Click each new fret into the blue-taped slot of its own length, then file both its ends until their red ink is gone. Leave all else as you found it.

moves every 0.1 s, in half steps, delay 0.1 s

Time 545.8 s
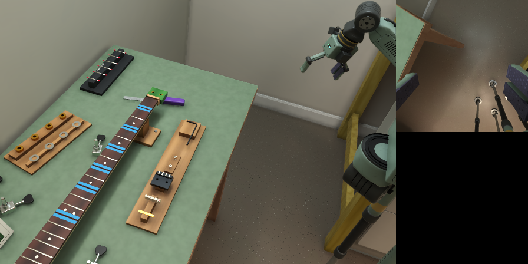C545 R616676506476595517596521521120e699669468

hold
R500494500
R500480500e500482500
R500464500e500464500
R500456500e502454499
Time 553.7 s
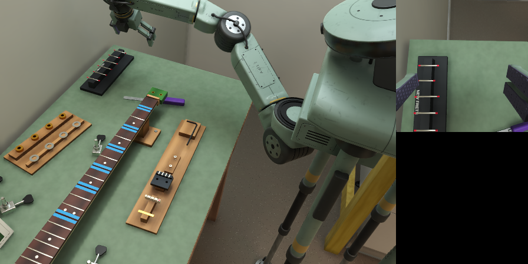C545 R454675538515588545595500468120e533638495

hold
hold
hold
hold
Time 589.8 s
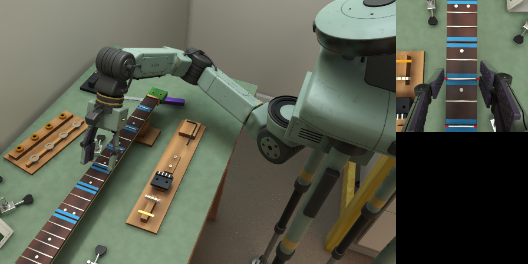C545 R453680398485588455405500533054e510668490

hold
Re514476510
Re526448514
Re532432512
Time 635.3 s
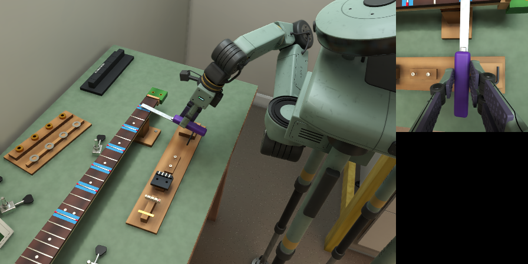C545 R506685446462593500531512594023e589649512

R476494428e404464493
R473498414e361482493
R472500419e352502490
R478508440e379516489
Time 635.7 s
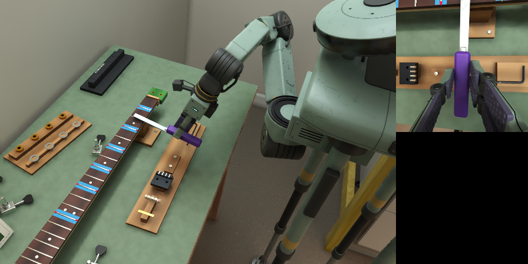C545 R502684432463593501530512595023e571642510

R483516466e419524494
R478510491e457522499
R465498509e480512499
R453494517e487510500
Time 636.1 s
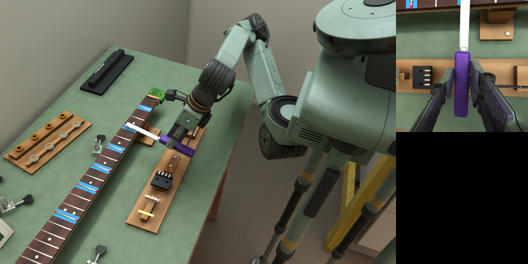C545 R497686426462592500530512595023e552645509

R447492519
R449492519
R456494514
R473488501500502500500
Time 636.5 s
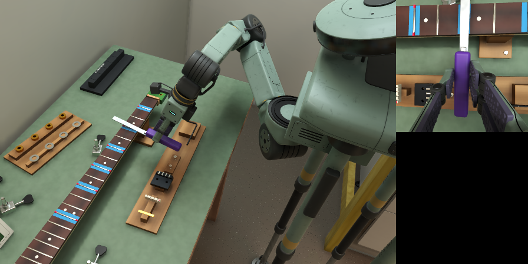C545 R486683430462593500530512595023e549647508

R486484484
R487486458e454482474
R480494435e420494463
R474500422e406498452
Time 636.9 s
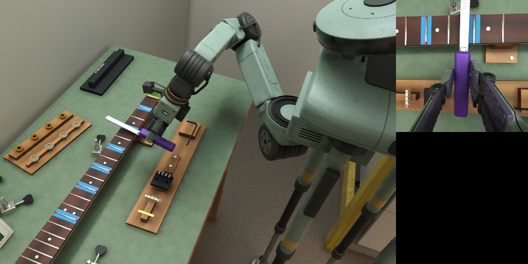C545 R483681424462593501531512594023e544644505

R475502426e407508451
R480508446e432510461
R490516467e465508479
R511516483
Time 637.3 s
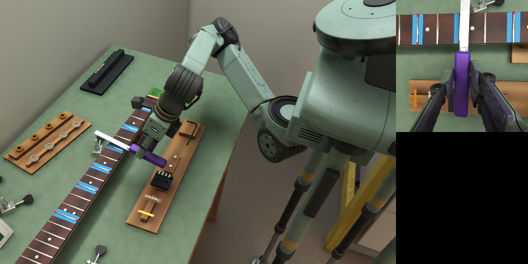C545 R478683411463593501531512594023e526645496

R533510486
R548512485
R551512483
R551512483
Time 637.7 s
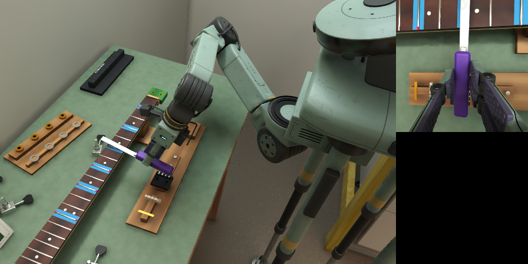C545 R485685408461592501531512594023e526644495

R543510484
R526506490
hold
hold
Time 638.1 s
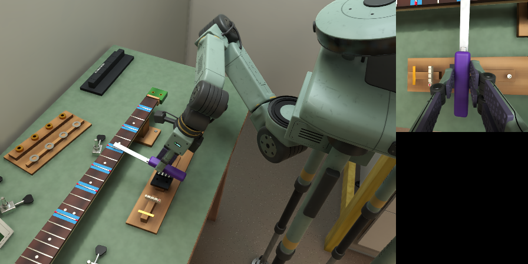C545 R492686405461592501531512594023e526641494

hold
R498492494
R496484482499500496500e481496483
R489484459e448506462
R482494440e434504443
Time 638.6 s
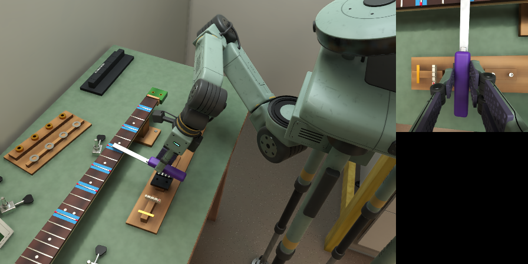C545 R492684401463593500531512594023e521641490

R477500432e442490434
R478502435e449494436
R485508454e456512454
R486516473e465524474
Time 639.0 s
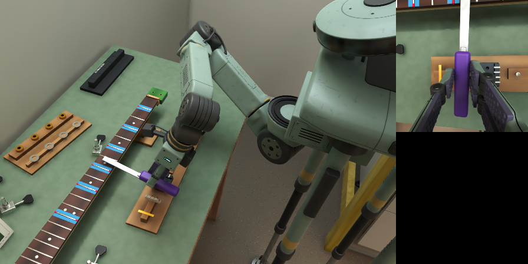C545 R488684389464593500531512594023e512640480

R477508496e483522495
R465498509
R453492517
R447492519
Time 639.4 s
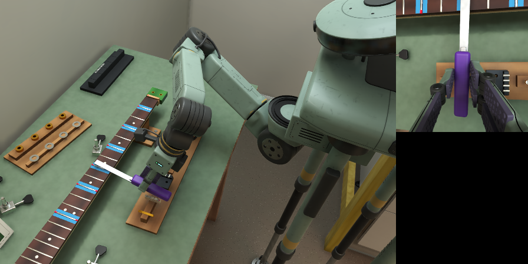C545 R482685389463593500531512594023e508644477

R447492519
R458494513
R473490501
R487484488
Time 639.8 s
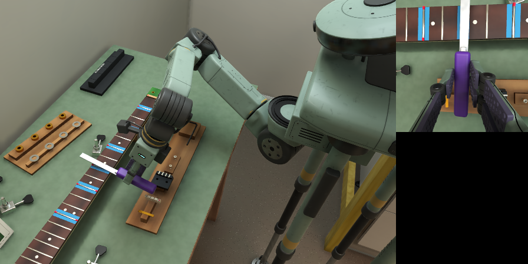C545 R473683392463593500531512594023e508646479

R489486466
R485492448
R481500437e470490441
R481502441e471496445
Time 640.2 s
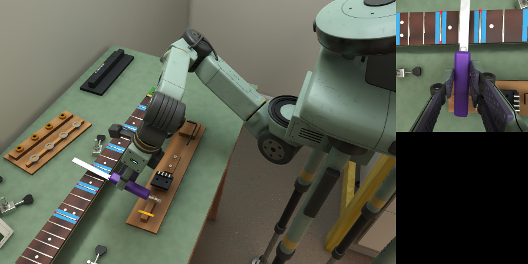C545 R469681383464593500531512594023e504643470

R486508456
R493516475
R512516485
R531512486
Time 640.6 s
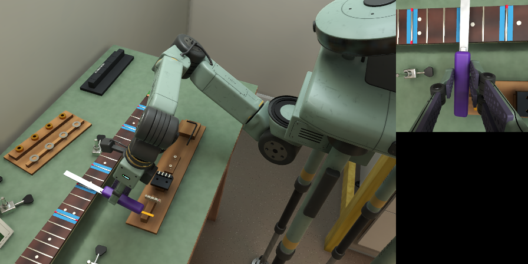C545 R467683376463593500531512594023e501643464

R548512485
R553512483
R550510484
R543508484
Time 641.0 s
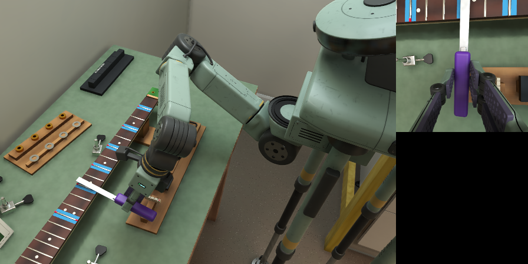C545 R478685372462593500531512594023e501641462

R525496482
R506486475
R488486455e480504452
R478494434e462526426
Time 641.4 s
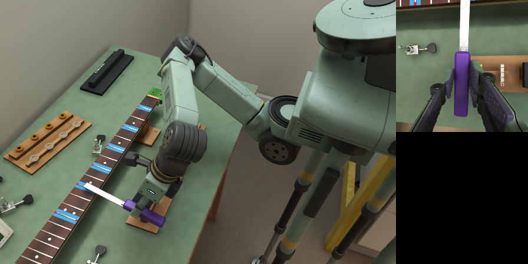C545 R481684368463593500531512594023e500639459

R473500420e465524415
R473502420e477510421
R479508444
R485516469
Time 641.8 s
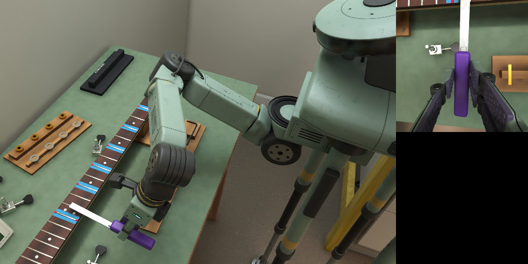C545 R476684353464593501531512594023e494643443

R475510494
R465498509
R453492517
R447492519
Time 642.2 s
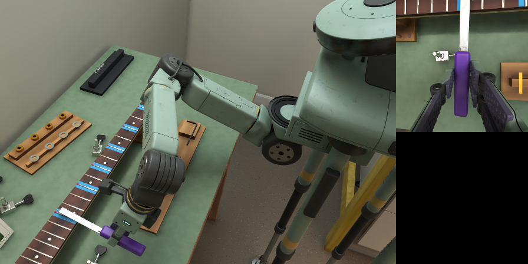C545 R470685352463593500531512594023e493644440

R447492519
R459494515
R474498510
hold
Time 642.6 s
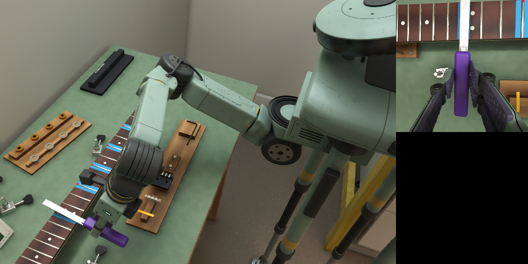C545 R461683355463593500531512594023e493645443

hold
hold
R500494500499500498500
R498484501497500492500
R483478506494500483500
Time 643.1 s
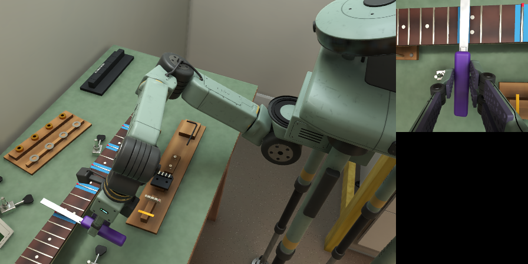C545 R460682355465594499531512594023e493644443

R462478514492500473500
R441480519488500462500
R429480522484500457500
R435484522486500461500
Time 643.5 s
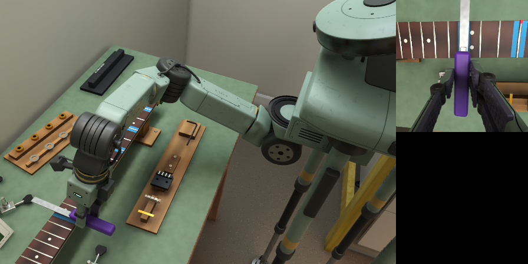C545 R451678359485599493534512593023e492647442

R451490518489500470500
R476504509494500485500
R496514501
R519508493
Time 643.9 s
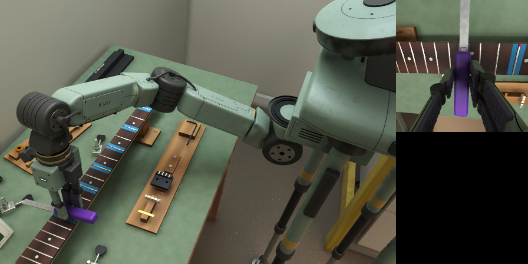C545 R443678361504599486536512593023e490652437

R534496488500500500500
R547492483
R553490481e500502506
R551490483
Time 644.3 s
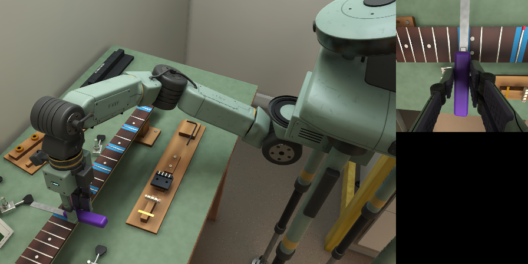C545 R450676359502599486536512593023e490651439

R544490486
R527486499
R514484516
R514486544
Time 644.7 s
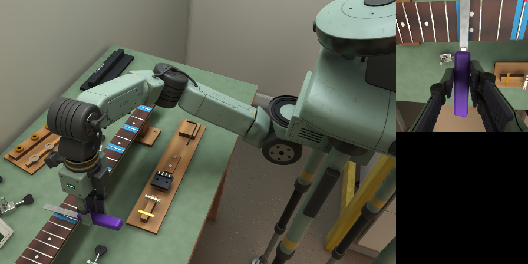C545 R458673358503599486536512593023e491650441

R525492568
R530498581
R528502577e525498580
R523510556e524490559
